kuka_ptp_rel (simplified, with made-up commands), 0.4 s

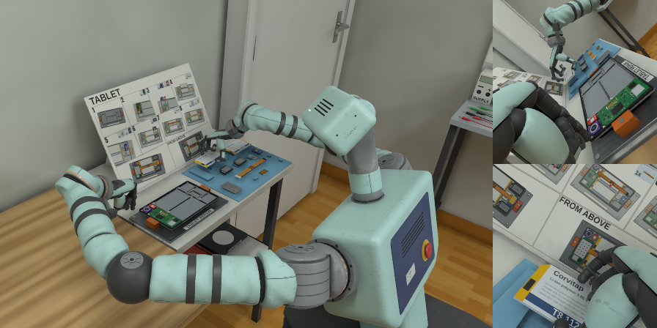R joints 78 59 -39 91 86 -78 73, 695 -183 28, -1 34 -94, 100 -1 -1, 31, tips 13 10 92, 13 69 92, 6 38 54. L joints 91 67 -59 72 -65 80 89, 646 188 67, 3 -32 -95, -8 94 -32, 0, tips 18 -37 67, 15 -40 105, 5 -37 62. Torso joints 82. Base. Camera -104 866 814, 46 -73 -52, -81 -58 10

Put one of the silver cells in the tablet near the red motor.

R: PTP_REL {A1 6.14, A2 -8.05, A3 -5.42, A4 4.28, A5 -4.91, A6 -6.86, A7 15.62}
R: GRIP(15.3)
R: SET_middle({middle_x 0.0, middle_y -0.5, middle_z -1.0})
L: PTP_REL {A1 -0.24, A2 1.15, A3 0.23, A4 0.46, A5 0.28, A6 0.70, A7 -0.55}
